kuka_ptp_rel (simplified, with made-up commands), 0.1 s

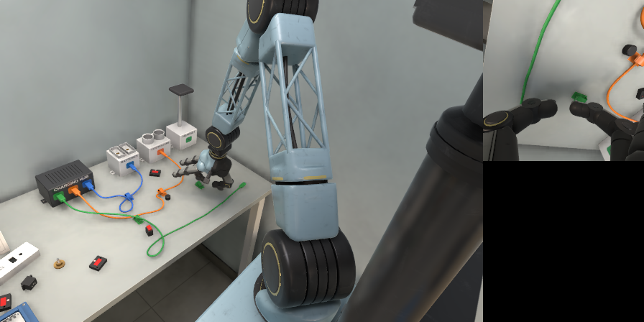R joints 39 38 6 122 -38 4 -18, 571 -347 60, 24 -15 -96, 91 37 17, 18, tips 0 -21 157, 30 124 157, 0 19 160, -30 125 157. Torso joints 538. Base. Camera -37 425 879, 43 -69 -58, -79 -60 12

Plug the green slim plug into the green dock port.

PTP_REL {A1 3.17, A2 0.93, A3 1.66, A4 -1.82, A5 4.25, A6 3.10, A7 -3.65}
GRIP(17.4)
